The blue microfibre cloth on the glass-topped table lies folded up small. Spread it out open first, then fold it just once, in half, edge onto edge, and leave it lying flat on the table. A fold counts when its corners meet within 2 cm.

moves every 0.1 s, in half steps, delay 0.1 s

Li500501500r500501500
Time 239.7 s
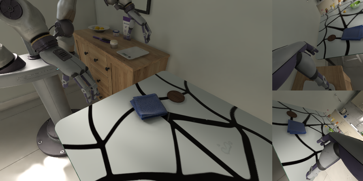C539 R455572336500600500593500464106t516488636i528615637m505616638r482616634 L505561451500600499407501536105t517512636i528385637m505384638r482384634

R506506503500496500500t500501501i500497501r500495500 L500510480500510502500t500499500i500503501r500505500
R515516507502490502500t500510503i500494502m500497501r501494500 L504528448503524506500t500490503i500506502m500504501r501506500
R521522508502486502500t500502501i500498501m500497500r500498500 L506540427503532510500t500498501i500504501m500503500r500502500
R521522510502486502500t500505501i500496500m500495500r500496500 L503542421503534508500t500495501i500504500m500505500r500505500
R521522510502486500500t500508499i499492499m500491499r500495500 L503542421501534506500t500495499i499508499m500509499r500505500
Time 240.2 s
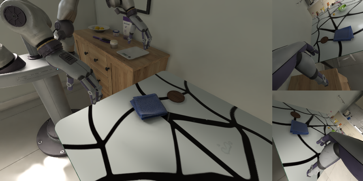C539 R459576337499600501596501473102t516492637i528610639m506612638r483611634 L506568437495600501416495555101t517507637i528391639m506388638r483390634

R523520510502484498500t500509500i499491500m500489500r501490500 L504542423499534506500t500496500i499508499m500511500r500505500
R521522510504484498500t500506499i499490500m500488500r501488500 L504542423496532504500t500493499i499509499m500512500r501508500
R521522510504486498500t500507499i500496500m500495500r500495500 L502540424494530501500t500495500i500504500m500505500r500505500
R521522508504486496500t500510500i499493500m500493500r500496500 L502540426492530499500t500491500i500505500m500505500r501509500
R521522510504486496500t500509500i499492500r500495500 L504542423490530499500t500495500i499506500m500506500r500505500
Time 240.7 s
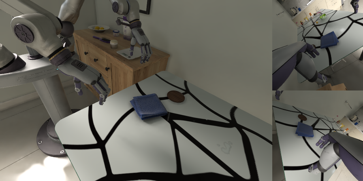C539 R464582340501600504599500485077t517506637i527598639m505599638r484599634 L507578418493600500434495575080t517498637i527402638m506401638r484399634

R519522508503486494500t500510500i499491500m500490500r501489500 L504542423490528497500t500491500i499510500m500511500r501509500
R519522508501486492500t500503500i499491500m500494500r501489500 L502542426488526495500t500497500i500501500m500501500
R521524508501486492500t500506500i499490500m500491500r501488500 L502542424485524493500t500488500i500506500m500503500r501507500
R521522510503486492500t500503500i499495500r500495500 L502542426485522491500t500499500i500503500m500503500r500502500
R519522510503486492500t500508500i499493500m500491500r500495500 L500542426485520489500t500495500i499509500m500510500r501506500
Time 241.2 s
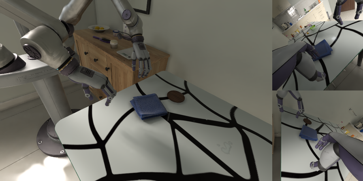C539 R470588343507600506600493499052t517516637i525583639m505587638r485584634 L508590397497600491455507589059t517486637i526411638m506409638r485410634

R519520510503488490500t500510500i499492500r501494500 L500540426485520489500t500493500i499511500m500512500r501510500
R521524510501488488500t500511500i499492500m500491500r501489500 L502542424485518487500t500489500i499512500m500512500r501512500
R519522508501488488500t500506500i499493500m500495500r501494500 L502540428483516485500t500489500m500511500r501512500
R515516507501490492500t500505500m500494500r500495500 L502530448487512489500t500490500i499506500m500506500r500505500
R506506501502496496500t500504499i500495499m500498500 L502512478t500496499i500505499m500502499r500504500
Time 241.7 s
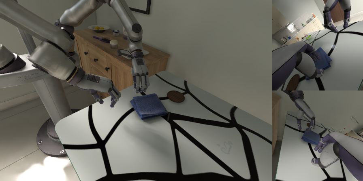C539 R476594346516598509598483511028t517529637i524572639m505575638r486573634 L508602375507597478473523593030t517473637i524426638m506427638r486426634

Rt501510497i499494498m500496499 Lt501486496i499511497m500506498
Rt500501500i500500499m500498500 Lt499500500i500501500m500501500
Ri500502500m500498500 Lt500493499i500503500m500502500
Rt499497501 L500510500t499504502i500495502m500498501
L500524500i500497501
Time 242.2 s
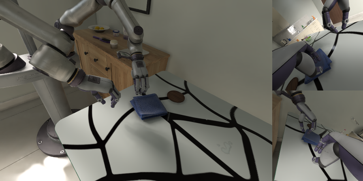C539 R476594346516598510598483511022t517532637i524570638m505571638r486572634 L509602375507597477473524593017t517465636i524432637m505430637r486427634

L500532502
L500530502
L500522500498500500500
L500514500
L500506500
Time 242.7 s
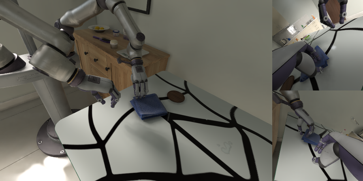C539 R476594346516598510598483511022t516532637i524570638m506571638r486572634 L509609375507597476473525593023t516469637i524429638m505429638r486427634

L500504500
L500504500
L500504500
L500504500
L500506502t500498500i500502500m500501500r500501500
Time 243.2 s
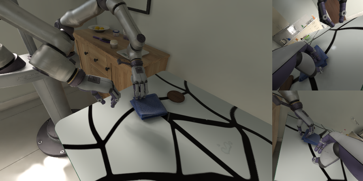C539 R476594346516598510598483511022t516532637i524570638m506571638r486572634 L509610375507597476473525593023t516469637i524429638m506429638r486427634

Lt500494500i499506500m500505500r500505500
Lt500494500i499506500r500505500
Lt500494500i499507500m500505500r500506500
Lt500494500i499507500m500505500r500505500
L500502500t500495500i499507500m500505500r500505500
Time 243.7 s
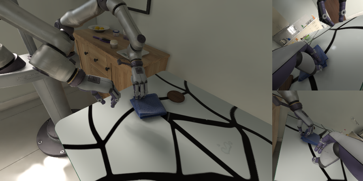C539 R476594346516598510598483511022t516532637i524570638m506571638r486572634 L509611375507597476473525593010t516462637i524436639m506434638r487434634

L500504500t500494500i499507499m500505500r500506500
Lt500494500i499508499m500505500r500506500
L500504500t500493499i499507498m500505500r501506500
Lt500493499i500503499m500506500r501506500
L500504500t500496499i500503499m500506500r501506500
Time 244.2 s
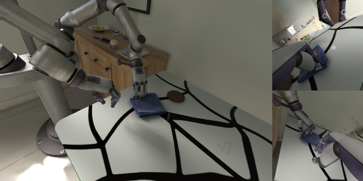C539 R476594346516598510598483511022t516532637i524570638m505571638r486572634 L509611375507597476473525593000t516457638i523442639m505441639r488443634

Lt500495499i500504499
Lt502481493i499513495m500506496
L498506500t504467486i498521492m500510494
Lt505458479i498526488m500513492
Lt505460480
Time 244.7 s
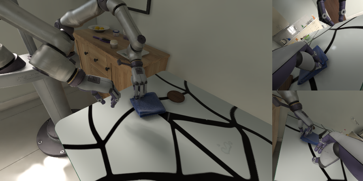C539 R476594346516598510598483511022t516532637i524570638m505571638r486572634 L509611375507597476473525593000t516455638i523442639m505443639r488447634

L500504500
hold
hold
L500500500
L500498500
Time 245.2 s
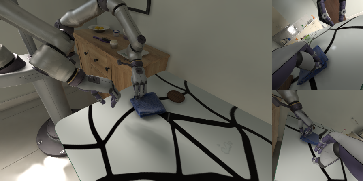C539 R476594346516598510598483511022t516532637i524570638m505571638r486572634 L509611375507597476473525593000t516455638i523442639m505443639r488447634

L498494500
L500490500
L500482498
L502476496
L502468496
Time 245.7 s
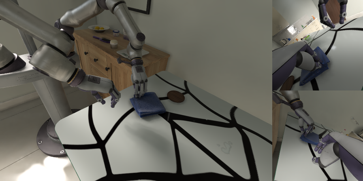C539 R476594346516598510598483511022t516532637i524570638m505571638r486572634 L509608375507597476473525593000t516455638i523442639m506443639r488448634

L501468494
L500480496
hold
hold
hold
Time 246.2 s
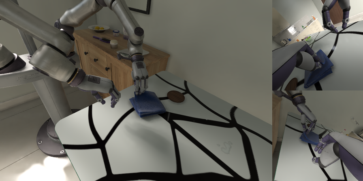C539 R476594346516598510598483511022t516532637i524570638m506571638r486572634 L509603374507597476473525593000t516455638i523442639m505443639r488448634

R506502505 L510486495
R513506513 L519472492
R526510526498498498500 L527466490
R537514537496494496500 L533468489500500502500
R546520546496492494500 L539470487498502502500
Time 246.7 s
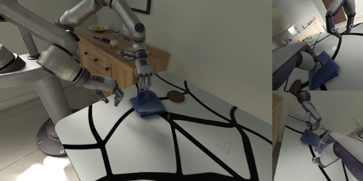C539 R482596351517598509597482513022t516532637i524570638m506571638r486572634 L514596372506597476473525593000t516455638i523442639m506443639r488448634

R552522550497494492500 L543472486
R557524553497494490500 L545472486
R557522553495494490500 L545472484
R557522555495494490500 L545472484502498498500
R552522550497496490500 L541476486
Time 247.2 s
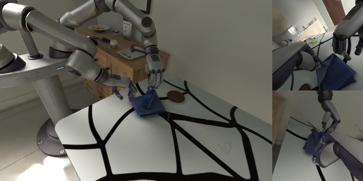C539 R497602365524597506595475520022t516532637i524570638m505571638r486572634 L527588368506597476473525593000t516455638i523442639m506443639r488448634

R531514530 L523486492502498498500
hold
R500498500500500498500
hold
L500498500
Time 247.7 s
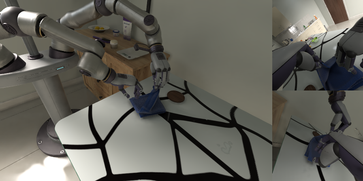C539 R501604369527596506594472521022t516532637i524570638m506571638r486572634 L529586367507597477473524593000t516455638i523442639m506443639r488448634

hold
hold
hold
R500510498
R500530496
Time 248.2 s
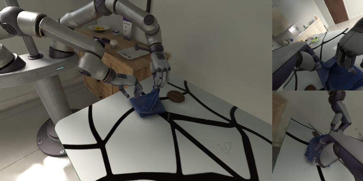C539 R501605369527596506594472521022t516532637i524570638m506571638r486572634 L529586367507597477473524593000t516455638i523442639m505443639r488448634

R497542494
R498528498
R500510500
R500506500
R500506500
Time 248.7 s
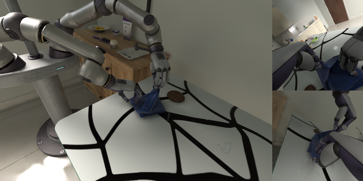C539 R501611368527596506594472521022t516532637i524570638m505571638r486572634 L529586367507597477473524593000t516455638i523442639m505443639r488448634

R500504500
R500504500
R500506500
R500506500t500504500i500497500m500496500r500495500
Rt500505500i500496500m500495500r501494500
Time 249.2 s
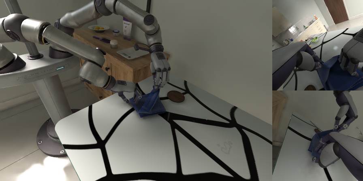C539 R501612369527596506594472521021t516533637i524570638m506570638r486570634 L529586367507597477473524593000t516455638i523442639m505443639r488448634

Ri500496500m500495500r501494500
Rt500504500i500496500m500495500r501494500
R500502500t500504500i500496500m500495500r501494500
R500504500t500504500i500496500m500494500r501494500
R500506500t500505500i500495500m500494500r501494499
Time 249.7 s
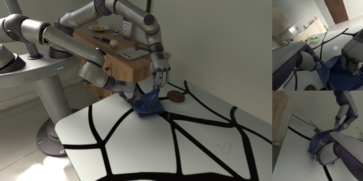C539 R501613368527596506594472521009t516538637i524564638m505563638r487560634 L529586367507597477473524593000t516455638i523442639m505443639r488448634

Rt500506500i499495500m500494500r501494499
Rt500505499i499494499m500493499r501494500
R498508500t500503499i499492499m500498499
Rt502514496i499491497m500495498
Rt504528490i499485494m500492496
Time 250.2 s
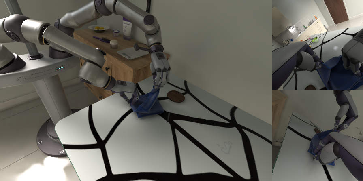C539 R501613368528596506594472521001t515541637i523559639m505558638r488553634 L529586367507597477473524593000t516455638i523442639m505443639r488448634

Rt506537483i498480490m500488494
Rt506536482i498478490
Rm500488494
Rt506535482
hold
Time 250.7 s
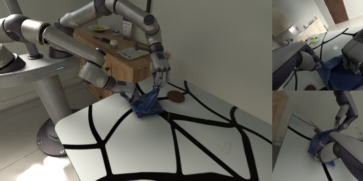C539 R501613368528596506594472521000t516545637i523560639m506557638r488552634 L529586367507597477473524593000t516455638i523442639m505443639r488448634

hold
R500500500t506536482
hold
R498498500i498477489m500488494
R498492500
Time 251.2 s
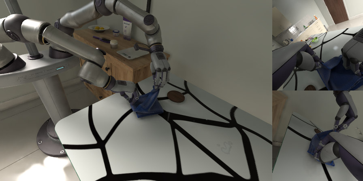C539 R501612368527596506594472521000t516545637i523560639m505557638r488552634 L529586367507597477473524593000t516455638i523442639m505443639r488448634

R500482500
R502474500
R502468500
R500468502
R500480502
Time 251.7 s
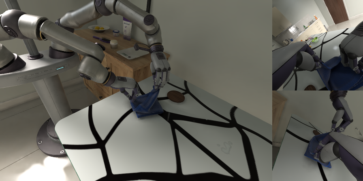C539 R501605368527596506594472521000t516545637i523560639m506557638r488552634 L529586367507597477473524593000t516455638i523442639m505443639r488448634

R500494500
hold
hold
hold
hold
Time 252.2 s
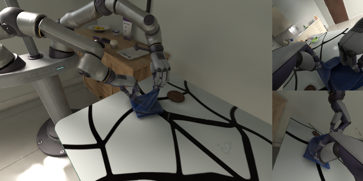C539 R501604368527596506594472521000t516545637i523560639m506557638r488552634 L529586367507597477473524593000t516455638i523442639m505443639r488448634

R500496500
R496478496 L500492502
R491456491 L498482502
R487444487502502502500 L497474506502496502500
R485442485503506506500 L493474513506492503500
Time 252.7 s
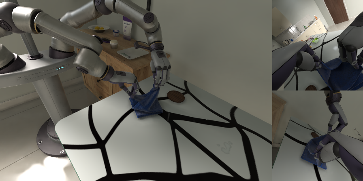C539 R500598367527596506594472521000t516545637i523560639m506557638r488552634 L529584367507597477472524593000t516455638i523442639m506443639r488448634

R482434479505514508500 L488468519513486507500
R480428476507520511500 L484462525519480508500
R480428474507524511500 L482460530519476506500
R478426474505528512500 L481458532518474504500
R476424472503530510500 L479458534516472501500
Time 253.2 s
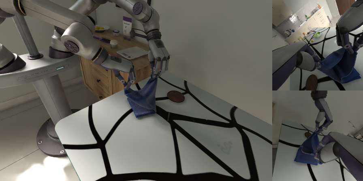C539 R494580361520598507598480503000t515545637i523560639m505557638r488552634 L525574374503599490456510589000t516454638i523442639m506443639r488448634

R476424474503530508500 L477458532512474499500
R470430478504530506500t506535482 L472460530510476497500
R464436483503532508500 L468460527508478497500
R455444488501532510500m500487493 L462458521506480496500
R449452494499532512500 L459460518504482496500
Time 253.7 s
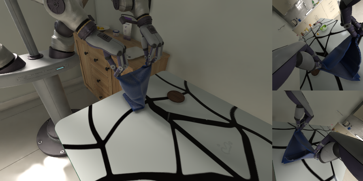C539 R485561355514599506596488475000t515546636i523560639m506557638r488552634 L518563383505600501437503578000t516454638i523442639m505443639r488448634

R444454497497532510500 L453458514501484494500
R442458501497530506500 L451460514499486492500
R438460501494530503500 L449460512495488492500
R436464501492530503500 L449464512491488493500
R430468502492528501500 L443468513491490493500
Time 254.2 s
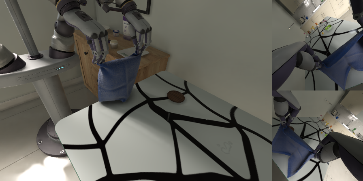C539 R467548354509600498584492446000t515546636i523560639m505557638r488552634 L503551387512599500427509568000t515454637i523443639m505443639r488448634

R428474504492526499500 L439474515492492495500
R422478505492524497500 L435478516490496497500
R420484503492522495500 L435484516488498499500
R416486503491520493500 L431486516486498499500
R422488505491516491500 L437488515486498499500
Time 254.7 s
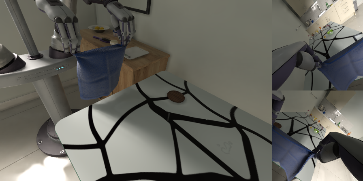C539 R448543355511599489571484432000t514546636i523560638m505557639r488552634 L487546390516598491425517564000t515454637i523443639m506443639r488448634

R450492502494510495500 L461494509
L488500503
R500502498
hold
L504500500
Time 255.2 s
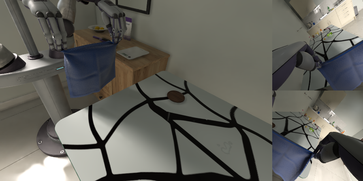C539 R439542355514598484567479428000t514546636i523560638m505557639r488552634 L480545392516598487425521562000t515454637i523443639m506443639r488448634

hold
hold
R522524476 L524522476502500502500
R544548454500500504500 L546546452504500504500
R553560443 L553558441504500504500
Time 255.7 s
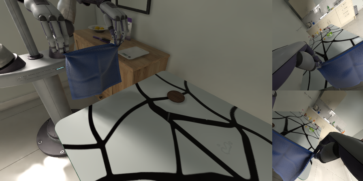C539 R444547350512598485567481428000t514546636i523560638m506557639r488552634 L485550386514598489424518563000t515454637i523443639m505443639r488448634

R550558448502500502500 L550552446504500502500
R551562441502500504500 L553558443504502504500
R550560446 L552556445
R550562446 L552556445502500502500
R549564444 L550558446
